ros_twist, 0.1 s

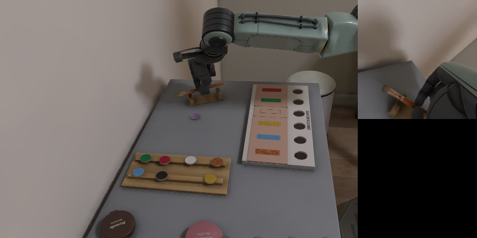R 699 -36 30, 1 0 -100, 40 -92 1, 0, tips 22 44 128, 25 66 130, 8 53 76, -13 51 68. Base. Camera 546 811 548, 21 -79 -58, -98 -19 -11

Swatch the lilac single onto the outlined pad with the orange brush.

twist: {linear: {x: -0.005, y: 0.011, z: -0.002}, angular: {x: -0.03, y: 0.00, z: -0.13}}
gripper: {position: 0.000}
thumb: {thumb_x: 0.000, thumb_y: 0.000, thumb_z: 0.000}
index: {index_x: 0.000, index_y: 0.000, index_z: 0.000}
middle: {middle_x: 0.000, middle_y: 0.000, middle_z: 0.000}
ring: {ring_x: 0.000, ring_y: 0.000, ring_z: 0.000}
cmd_vel: {linear: {x: 0.000, y: 0.000}, angular: {z: 0.00}}
